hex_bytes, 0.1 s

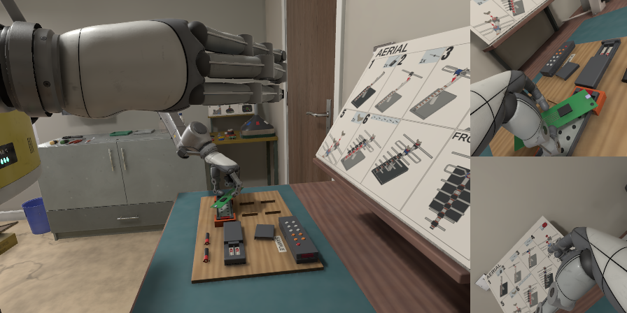R -14 -15 307, 49 14 86, 87 -1 -49, 104, tips 9 -10 133, 25 112 135, 7 113 135, -11 113 131. L -45 346 824, 7 99 -11, -87 11 48, 16, tips 16 -28 123, 17 -74 124, 7 -48 72, -11 -46 63. Base. Camera 410, -2 25 97, 100 6 0

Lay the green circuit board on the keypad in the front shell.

7FF8037FE80080080000080080080080080080080080080080080080080E82E8197C37D4672FD28007F37FA8008008008008017EE800800800800800800
